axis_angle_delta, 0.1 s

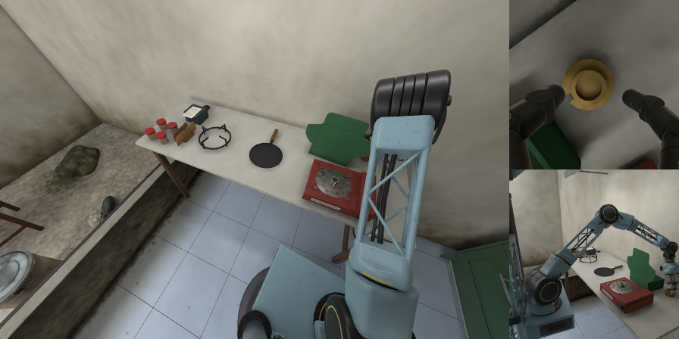R 892 -7 81, 15 -12 -98, -50 -87 3, 66, tips 0 -46 176, 30 123 159, 0 43 178, -30 123 159. Base. Camera 4 240 757, 52 30 -80, 50 -87 0

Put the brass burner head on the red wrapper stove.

position: 0.0 0.0 -2.0; rotation: 0.08 0.15 -0.99 5.2; thumb: 0.0 0.0 0.0; index: 0.0 0.3 -0.3; middle: 0.0 0.0 0.0; ring: 0.0 0.3 -0.3
base: 0.0 0.0 0.0
